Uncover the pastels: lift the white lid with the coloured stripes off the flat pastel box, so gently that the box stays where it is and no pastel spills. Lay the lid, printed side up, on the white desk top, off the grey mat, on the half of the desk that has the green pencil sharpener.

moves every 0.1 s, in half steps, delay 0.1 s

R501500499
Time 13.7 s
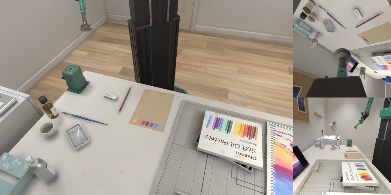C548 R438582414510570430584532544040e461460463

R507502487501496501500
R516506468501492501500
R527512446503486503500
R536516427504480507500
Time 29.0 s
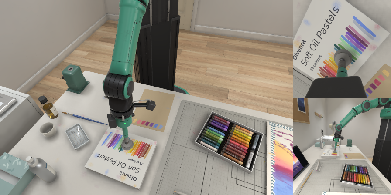C548 R475652328497599487471512595000e497535394

R498510496e497500494
R498510496e498500496
R498508496e498498496
R498502496e497492497
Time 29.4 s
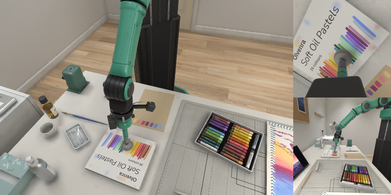C548 R475653328496599487471512595000e497536394

Re497492497
hold
hold
hold
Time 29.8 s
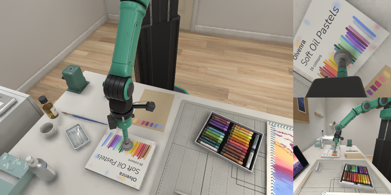C548 R475653328496599487471512595000e497536394

R498504496500500500530
R498502496
R498500496
R500492497
R500480503499500499500
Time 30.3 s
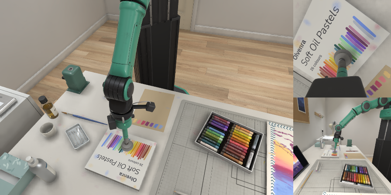C548 R475653327496599487471512595040e497533393

R502464507491498495500
R503456511486498489500
R505456510480496486500
R505466510478496485500
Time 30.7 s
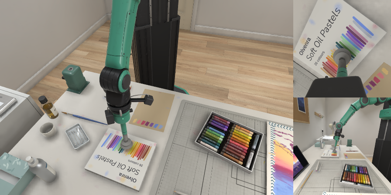C548 R475645328502598479471521593040e492517392

R502470510478496485500
R500470508478494485500
R503470508478492488500
R505466510474492489500e481484534
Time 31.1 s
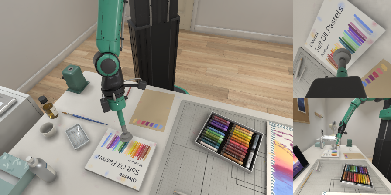C548 R475639330513592463470539587040e486509395

R506458514469492490500
R508446518466494495500
R509448522472496504500
R509464517485498505500
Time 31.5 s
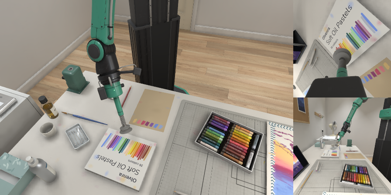C548 R476629333518581445468558575040e485503404

R504484507493500502500
R501498501
hold
hold
